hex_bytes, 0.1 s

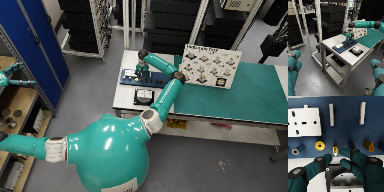R 47 1187 971, 0 100 0, 100 0 -8, 13, tips 0 -16 145, 12 15 147, -12 14 146. L -562 822 667, 71 34 61, 66 -2 -75, 126, tips 0 75 145, 12 -74 147, -12 -74 147. Base. Camera 1272, 4 83 56, 100 -5 0

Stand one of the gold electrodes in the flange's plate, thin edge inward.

8057F6840800800800E56800800800800800800800800800800800800800800800000800800800800800800800800800800800800
